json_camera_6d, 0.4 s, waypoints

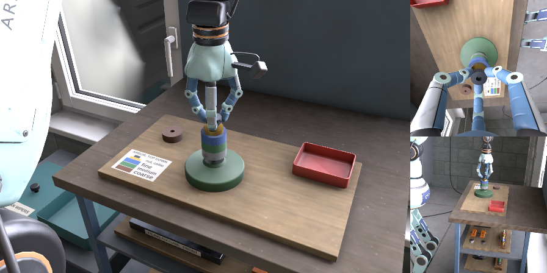R 15 -37 679, 4 83 55, -90 27 -35, 24, tips 0 -20 147, 18 11 146, -16 9 146. Base. Camera 494, -3 -83 -55
{"arm": {"position": [0.015, -0.037, 0.679], "rotation": [0.440, 0.485, -0.756, -0.897, 0.272, -0.348], "gripper": 0.024, "thumb": [0.000, -0.020, 0.147], "index": [0.018, 0.011, 0.146], "middle": [-0.016, 0.009, 0.146]}, "base": [0.000, 0.000, 0.000]}

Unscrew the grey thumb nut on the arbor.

{"arm": {"position": [0.014, -0.035, 0.677], "rotation": [0.819, 0.291, -0.494, -0.572, 0.471, -0.671], "gripper": 0.011, "thumb": [0.000, -0.021, 0.147], "index": [0.019, 0.011, 0.146], "middle": [-0.017, 0.010, 0.146]}, "base": [0.000, 0.000, 0.000]}
